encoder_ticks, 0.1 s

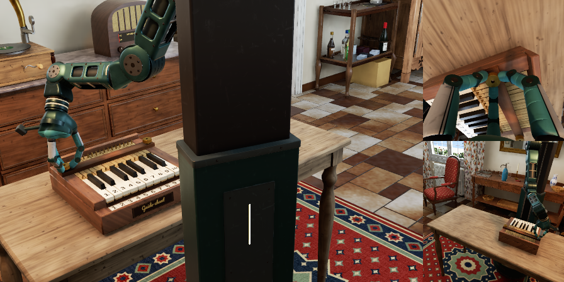R joints -45 22 63 38 -94 77, 313 332 113, 0 -1 -100, 85 -53 1, 21, tips 0 -20 151, 16 9 151, -16 9 151. Torso joints 835. Base. Camera -926 364 680, 86 -33 -40, -37 -93 -3
1531,2296,2760,2485,981,2924,21,0,-20,151,16,9,151,-16,9,151,835,0,0,2048

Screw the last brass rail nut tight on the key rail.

1531,2214,2887,2492,1153,3202,6,0,-7,145,2,0,143,-2,-1,143,835,0,0,2048
